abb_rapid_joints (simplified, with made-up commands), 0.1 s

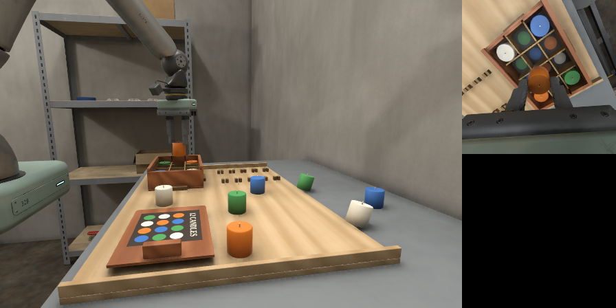R joints -22 21 6 115 -3 44 -30, 437 204 933, 0 0 -100, -86 50 0, 37. Torso joints 495. Base. Camera 472 -553 1013, 16 97 -16, 99 -17 -1
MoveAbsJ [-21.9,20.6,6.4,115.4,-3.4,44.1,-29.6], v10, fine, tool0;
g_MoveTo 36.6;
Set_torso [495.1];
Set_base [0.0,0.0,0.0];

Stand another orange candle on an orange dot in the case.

MoveAbsJ [-25.3,21.5,5.2,115.3,-2.7,43.1,-27.9], v150, fine, tool0;
g_MoveTo 0.0;
Set_base [0.0,0.1,0.0];
